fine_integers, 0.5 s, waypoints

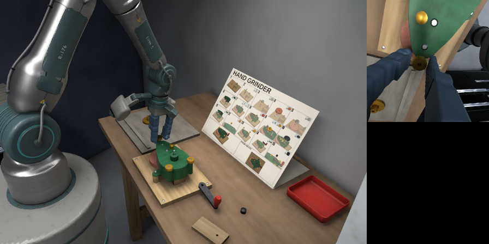R 439 -33 112, -13 4 -99, -95 29 13, 30. Base. Camera -213 -674 759, 66 52 -54, 62 -78 1
43861,-3338,11164,18181,-24576,-1606,3030,0,0,0

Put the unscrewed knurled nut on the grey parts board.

45076,-2339,11155,1072,-31335,-2176,3029,9,-21,3
